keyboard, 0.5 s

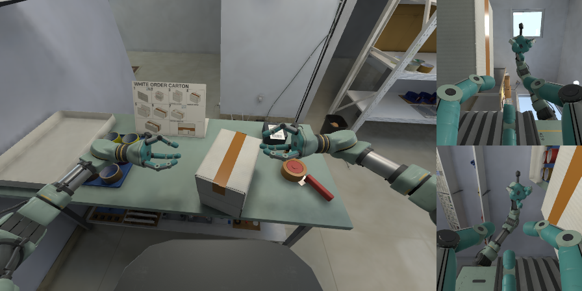R 152 390 383, -100 1 1, 0 87 -50, 44, tips 0 -30 147, 26 15 147, -26 15 147. L -146 438 382, 100 2 -1, 2 -87 48, 44, tips 0 30 147, 26 -15 147, -26 -15 147. Base. Head 0 46. Camera 710, 0 72 69, 100 0 0

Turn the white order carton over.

R> a2 L> a2 B 54 96 -15.9
